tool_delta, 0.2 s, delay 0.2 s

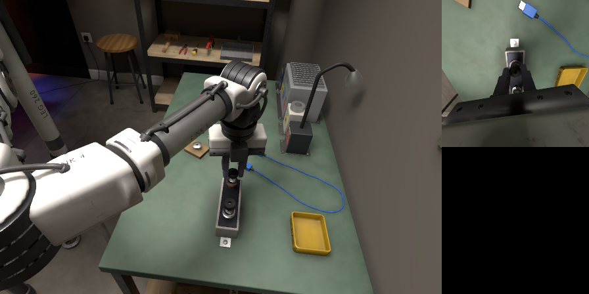R 48 450 395, 0 100 0, 100 -1 8, 23. Base. Camera 1408, 3 69 72, 100 -4 0

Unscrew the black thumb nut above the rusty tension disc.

R500500500500500399490 B500500500
